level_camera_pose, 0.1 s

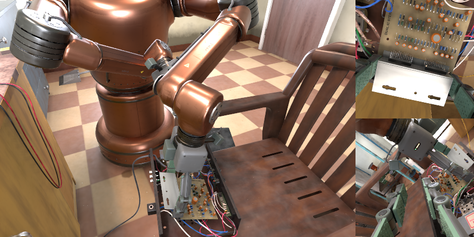R 24 344 491, 35 35 -87, -85 51 -13, 30. L -15 483 334, -21 98 -6, 19 -2 -98, 109. Camera 1006, -1 59 81, 100 1 0
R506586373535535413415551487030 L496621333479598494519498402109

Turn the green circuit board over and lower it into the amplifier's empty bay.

L498626334491600497518498402096
